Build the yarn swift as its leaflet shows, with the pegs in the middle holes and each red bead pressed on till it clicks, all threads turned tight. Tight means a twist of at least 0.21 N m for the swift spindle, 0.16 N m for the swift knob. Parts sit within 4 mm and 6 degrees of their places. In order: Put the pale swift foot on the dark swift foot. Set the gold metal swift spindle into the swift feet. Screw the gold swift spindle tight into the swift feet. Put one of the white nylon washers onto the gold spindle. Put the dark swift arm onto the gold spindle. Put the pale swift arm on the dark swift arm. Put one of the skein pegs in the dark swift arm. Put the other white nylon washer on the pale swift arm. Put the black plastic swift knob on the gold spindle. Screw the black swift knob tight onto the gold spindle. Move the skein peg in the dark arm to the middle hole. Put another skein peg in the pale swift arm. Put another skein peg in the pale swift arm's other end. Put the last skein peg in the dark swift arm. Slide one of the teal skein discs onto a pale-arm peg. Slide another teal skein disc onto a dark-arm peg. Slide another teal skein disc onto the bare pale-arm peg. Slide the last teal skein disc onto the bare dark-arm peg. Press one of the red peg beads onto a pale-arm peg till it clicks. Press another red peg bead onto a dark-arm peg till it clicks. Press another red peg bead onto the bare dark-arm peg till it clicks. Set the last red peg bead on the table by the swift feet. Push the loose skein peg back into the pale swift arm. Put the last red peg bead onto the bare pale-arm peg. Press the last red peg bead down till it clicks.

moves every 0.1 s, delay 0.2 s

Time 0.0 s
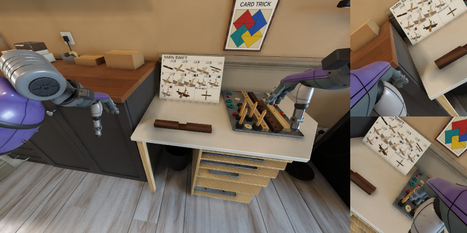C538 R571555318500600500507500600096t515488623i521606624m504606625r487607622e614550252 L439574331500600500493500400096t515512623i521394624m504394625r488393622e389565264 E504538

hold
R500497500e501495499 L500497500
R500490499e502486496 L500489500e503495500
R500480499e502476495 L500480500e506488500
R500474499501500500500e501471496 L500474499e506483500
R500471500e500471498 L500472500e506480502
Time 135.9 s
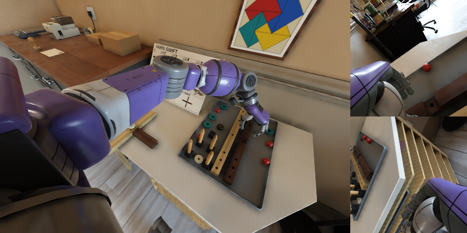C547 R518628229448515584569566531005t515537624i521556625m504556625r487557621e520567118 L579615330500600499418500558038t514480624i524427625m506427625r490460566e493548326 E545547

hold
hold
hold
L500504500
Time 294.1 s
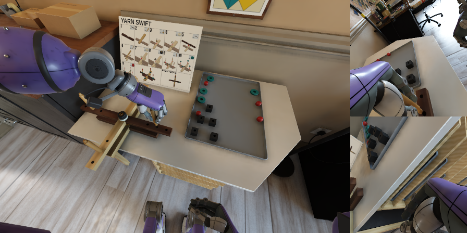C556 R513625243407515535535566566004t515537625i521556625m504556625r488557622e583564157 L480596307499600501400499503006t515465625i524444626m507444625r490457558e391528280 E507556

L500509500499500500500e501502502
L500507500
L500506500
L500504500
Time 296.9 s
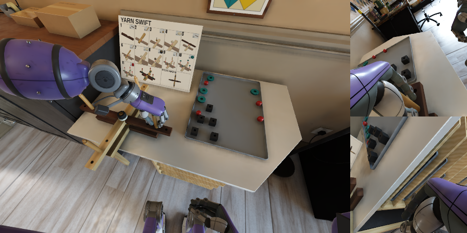C556 R513625242407515535535566566004t515537625i521556625m504556625r488557622e583563157 L480603307499600499400499503014t515469625i524439626m507440626r490459560e393530282 E507556

L500467500i500499500
L500456500500500499500
L500453500r500500501e494482493
L500462499e496484494
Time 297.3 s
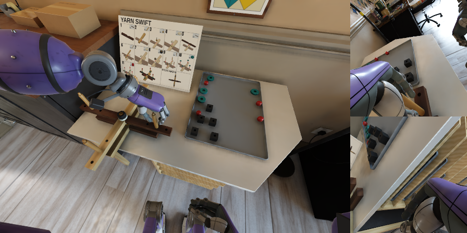C556 R513625242407515535535566566004t515537625i521556625m504556625r488557622e583563156 L480596307499600500400499503022t515472625i524434625m507434626r490460565e392528281 E507556

L500473500500500500500e498487496
L500487500e498496498
Le500500500
L500500500
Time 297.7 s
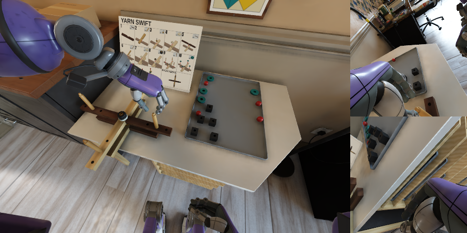C556 R513625243407515535535566566004t515537625i521556625m504556625r488557622e583563157 L480580307500600500400500503022t515472625i524435626m507434626r490460566e390522278 E507556

hold
L501500501500499500500t500502500i500498500m500499500
L505502505500497500500t500507500i500493500m500493500
L510504510500495500500t501513500i500487500m500488500
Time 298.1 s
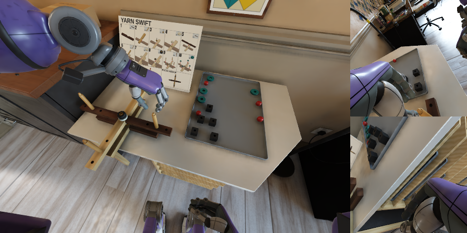C556 R513625243407515534535566566004t515537625i521556625m504556625r488557622e583563157 L480579307500600500400500503022t515472625i524435626m507434626r490460566e390522278 E507556

L519507518500491500500
L528510526500487500500e524493523
L534513531500484500500
L537516534501482500500
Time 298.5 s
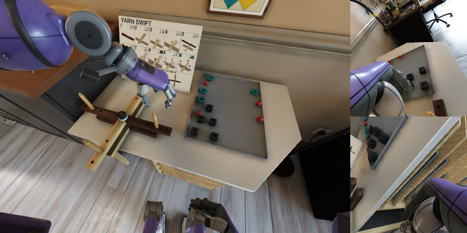C556 R513625243407515535535566566004t515537625i521556625m504556625r488557622e583563157 L485581312500600499400500493046t515483625i524422626m507423626r490460566e394521282 E507556

L538519535501482499500
L537519534501483499500
L537520534501482500500e544503523
L536522534501482500500e544504520
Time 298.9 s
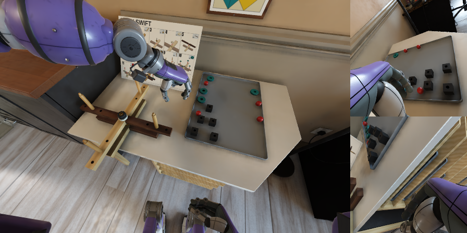C556 R513625243407515535535566566004t515537625i521556625m504556625r488557622e583563157 L500588326500600499405499469048t515485625i524421626m507422626r490460566e408520294 E507556

L535523534501483499500e544508517
L535525534501483499500e546514515
L536527533501483500500e547520512
L535528532501483500500e548524509
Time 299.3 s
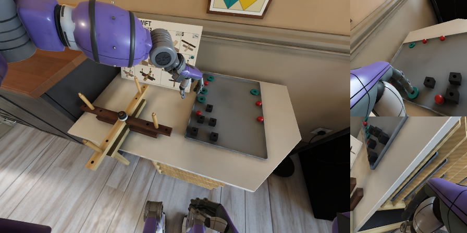C556 R513625243407515535535566566004t515537625i521556625m504556625r488557622e583563157 L515597340500600499415499447048t515485625i524421626m507422626r490460566e426522302 E507556

L531527529502485500500e545523505
L525527525502487500500
L517521517501491500500
L509514510501495500500
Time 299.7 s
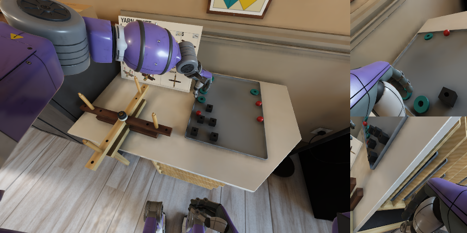C556 R513625243407515535535566566004t515537625i521556625m504556625r488557622e583563157 L528608352500600499429499430048t515485625i524421626m507422626r490460566e445531306 E507556

L504507505
hold
L500501501
hold
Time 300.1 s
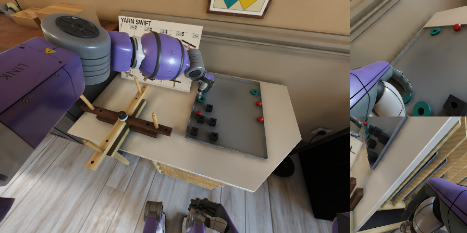C556 R513625243407515535535566566004t515537625i521556625m504556625r488557622e583563157 L532613356500600500433500426048t515485625i524421626m507422626r490460566e454537306 E507556

hold
L500504500500502499500t500502500i500498500m500497500
L500510500500505499500
L500518500500506500500
L500523500500505500500t500498500i500502500m500502500
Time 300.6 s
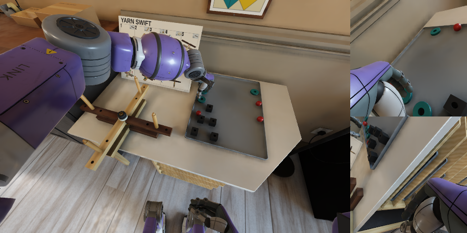C556 R513625243407515535535566566004t515537625i521556625m504556625r488557622e583563157 L532614356500600500433500426049t515485625i524421626m507422626r490460566e454537306 E507556

L500521499500503500500
L500513500
L501506500
hold
